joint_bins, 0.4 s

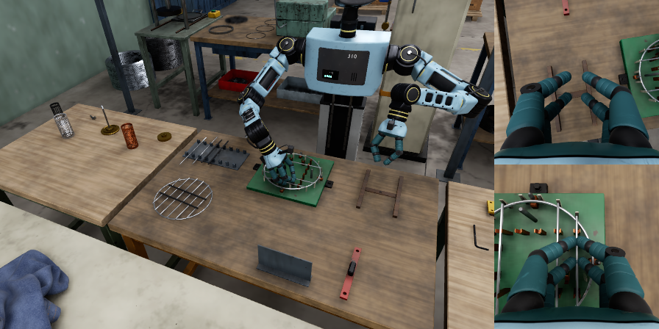R joints 49 26 -43 75 75 -83 33, 558 -87 50, 3 54 -84, 100 -4 1, 0, tips 19 -7 130, 19 6 130, -19 8 131, -19 -8 131. L joints 48 62 -43 128 -121 84 -48, 491 214 165, 51 -12 -85, -22 -98 0, 14, tips 19 15 131, 19 -15 131, -19 -15 131, -19 15 131. Torso joints 710. Base. Camera 1482 167 871, -72 -32 -61, -37 93 -6

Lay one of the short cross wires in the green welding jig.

128 128 128 128 128 128 128 33 128 120 129 128 138 130 128 138 130 128 117 130 128 128 128 128 128 128 128 32 128 128 128 128 128 128 128 128 128 128 128 128 128 128 128 128
